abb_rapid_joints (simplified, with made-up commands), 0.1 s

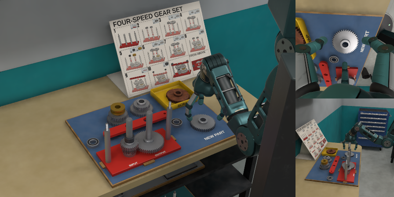R joints -25 10 109 -13 -81 -162, 460 146 69, 1 0 -100, -100 -8 -1, 101, tips 0 -59 153, 50 29 152, -51 29 153. Torso joints 758. Base. Camera -778 336 989, 82 0 -58, 2 -100 2
MoveAbsJ [-24.5,10.0,109.1,-13.0,-80.7,-162.2], v10, fine, tool0;
g_MoveTo 100.6;
Set_thumb [0.0,-59.0,152.5];
Set_index [50.4,29.1,152.2];
Set_middle [-50.8,29.3,152.7];
Set_torso [757.6];
Set_base [0.0,0.0,0.0];

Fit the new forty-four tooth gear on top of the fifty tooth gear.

MoveAbsJ [-24.6,9.7,109.4,-13.2,-81.1,-162.2], v30, fine, tool0;
g_MoveTo 100.9;
Set_thumb [0.0,-59.2,152.5];
Set_index [50.5,29.0,152.2];
Set_middle [-50.9,29.8,152.6];
